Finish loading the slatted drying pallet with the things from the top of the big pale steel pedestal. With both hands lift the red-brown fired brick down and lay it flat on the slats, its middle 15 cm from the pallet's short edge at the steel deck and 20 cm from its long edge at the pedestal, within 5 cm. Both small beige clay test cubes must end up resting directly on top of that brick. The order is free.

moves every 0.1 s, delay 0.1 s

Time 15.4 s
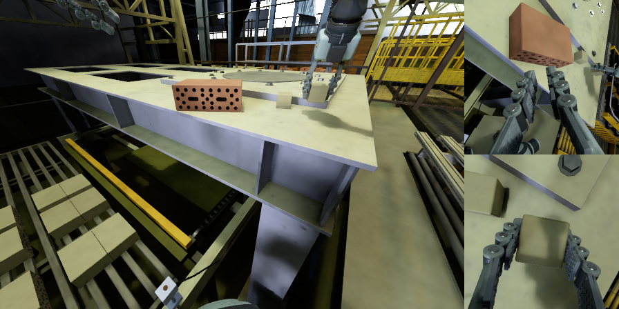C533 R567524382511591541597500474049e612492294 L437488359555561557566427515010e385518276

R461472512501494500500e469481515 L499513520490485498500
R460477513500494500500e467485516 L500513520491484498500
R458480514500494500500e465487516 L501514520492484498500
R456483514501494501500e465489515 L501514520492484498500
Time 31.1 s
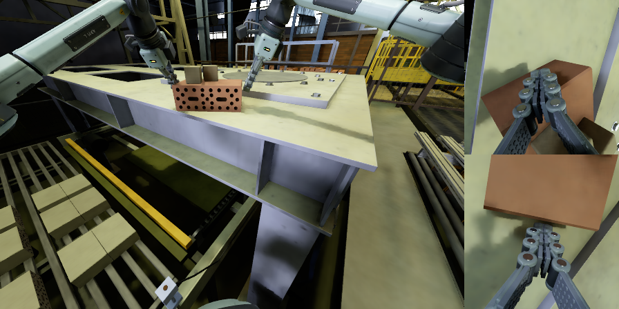C533 R516526397469589534505466594000e587499315 L453527400507580560505440580000e413518298

R490497495 L520496497500504498500
R489495491501499503500e504496496 L526495495501506497500
R492494482500502504500 L532494492501509497500
R498493473500504504500 L538493488500512497500
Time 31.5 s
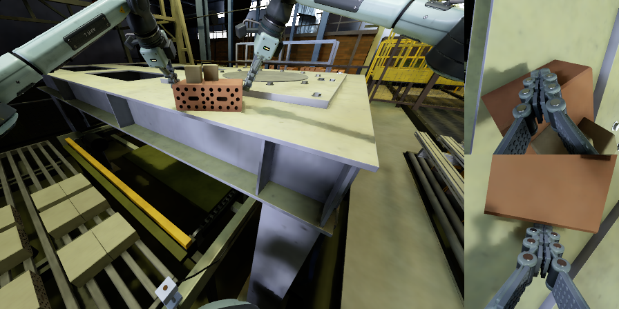C533 R517526394470588536509465593000e591497312 L454527400507580560507440580000e413518297

R503493467500505505500 L543493484499515496500
R503493464500507506500 L544493483498516496500
R504493463500508506500e526497482 L544493482498517496500
R504493463499508505500e523497482 L545493481498517496500
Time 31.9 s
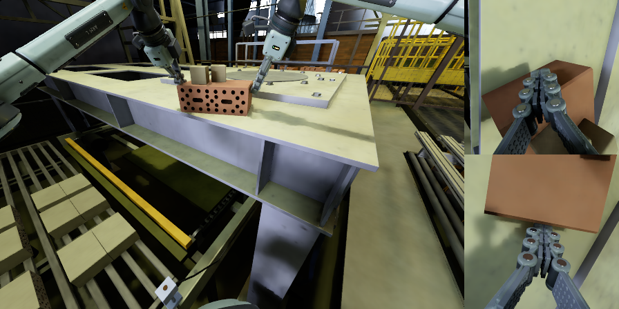C533 R524526381474588539523466591000e603497305 L462527395516582555519442579000e414519298

R504494464499508506500e521499483 L545493480498517496500
R504494465500508506500 L545493480498517496500
R505494466500508505500 L545493480498516497500
R505495468500508505500 L543493480498516497500
